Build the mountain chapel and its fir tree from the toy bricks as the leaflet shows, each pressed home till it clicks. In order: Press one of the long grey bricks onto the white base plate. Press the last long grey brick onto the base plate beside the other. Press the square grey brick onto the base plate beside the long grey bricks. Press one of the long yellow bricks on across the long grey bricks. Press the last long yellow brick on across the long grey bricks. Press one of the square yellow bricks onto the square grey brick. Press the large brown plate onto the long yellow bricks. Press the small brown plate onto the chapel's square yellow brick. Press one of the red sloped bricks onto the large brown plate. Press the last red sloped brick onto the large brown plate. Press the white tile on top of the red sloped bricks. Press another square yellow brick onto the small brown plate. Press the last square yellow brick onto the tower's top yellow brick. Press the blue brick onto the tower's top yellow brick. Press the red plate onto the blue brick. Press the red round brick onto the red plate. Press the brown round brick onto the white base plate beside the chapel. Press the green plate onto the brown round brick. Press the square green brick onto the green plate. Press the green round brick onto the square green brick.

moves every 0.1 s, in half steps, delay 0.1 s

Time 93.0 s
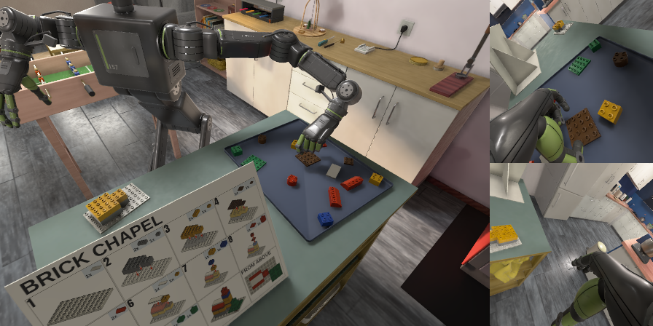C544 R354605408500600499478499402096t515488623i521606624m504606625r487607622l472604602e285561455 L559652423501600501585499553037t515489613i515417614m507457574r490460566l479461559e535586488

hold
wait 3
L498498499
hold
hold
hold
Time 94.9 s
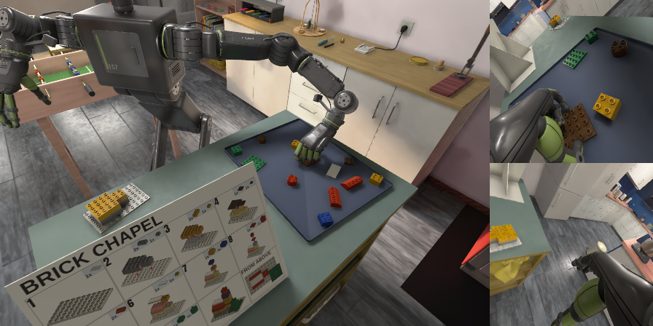C544 R354605408500600499478499402096t515488623i521606624m504606625r487607622l472604602e285561455 L558659422502600501586498552037t515489612i515417614m507457574r490460566l479461559e535589485

L496502501t500490499i501509499m500500498r500500498l500500498
Lt500491500m500500497r500500497
L498502501t500489498i501509498m500500497l501500497
Lt500488497i501510497m500500497r500500497l501499498
Lt500487497m500500497r500499498
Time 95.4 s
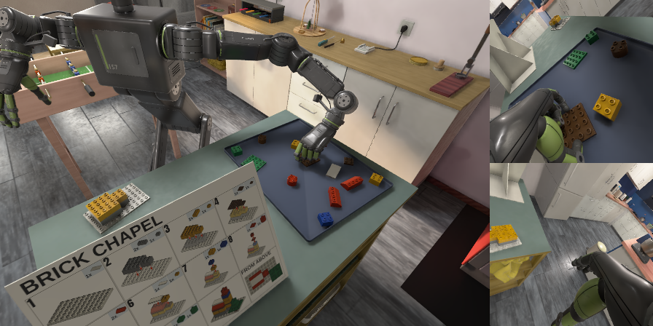C544 R354605408500600499478499402096t515488623i521606624m504606625r487607622l472604602e285561455 L558660422501600501585499552035t515488612i515419612m507457571r490460563l479461557e535589485

Li502511497r500499498l500499498
Lt501486497i502512497m500500498
L498496501t501485497i502513497r499499498
L498474501i502514497m500499498l500500499
L493448498t500484497i502515497
L466436491500498500500t500483496i502516496r500500499
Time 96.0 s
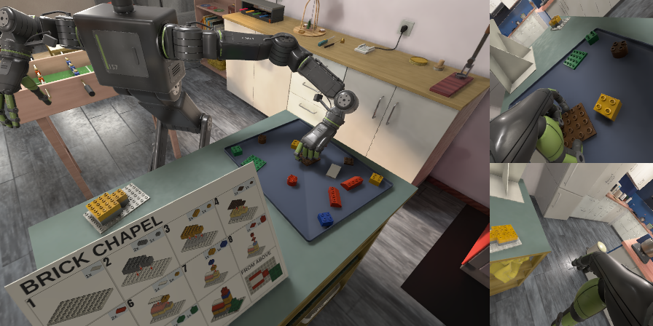C544 R354605408499600499478499402096t515488623i521606624m504606625r487607622l472604602e285561455 L558658422501600501586498552035t516488611i515419612m507456568r490458560l479460554e535588485

L438438480
L417454469500496500500t501481496i502517495m500500499r500499499l500499499
L404472462500494500500
L397484460499492502500t501480496i502519495m500500498r500499498
L397490460499492502500
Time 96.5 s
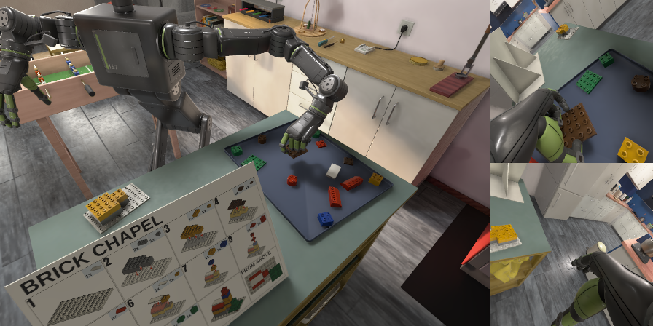C544 R354605408500600499478499402096t515488623i521606624m504606625r487607622l472604602e285561455 L541645416502600501584498554036t515488611i515419612m507456566r490458559l478459553e534584492

L397492460500494500500t502478495i503520494l501500499
L395492459500494500500
L396492461499494502500t501477494i503522493m500500499r500500499
L396492461499494502500e507496467
L398492462500494500500t501476494i503523493l500500499e509496458
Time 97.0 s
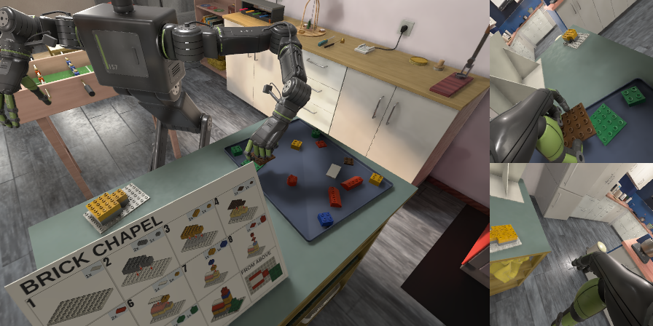C544 R354605408500600499478499402096t515488623i521606624m504606625r487607622l472604602e285561455 L513643405501600501580498560036t516488611i515419612m507456565r490458557l479459552e535581489

L397492460498492501500t501475493i504524492e508494448
L396494461498492501500e508494440
L396494463501494502500e507498428
L396492463501494502500
L396492463498492501500
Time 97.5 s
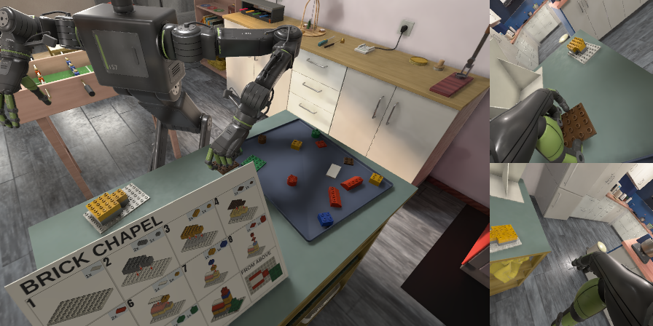C544 R354605408500600499478499402096t515488623i521606624m504606625r487607622l472604602e285561455 L485642394501600501577498564035t516488612i515419612m507456564r490458557l478459551e537580473

L396494463498492501500i504525492m500499499r500499499
L396494463501494502500
L396494463501494502500
L398494462500492500500
L398494462500492500500
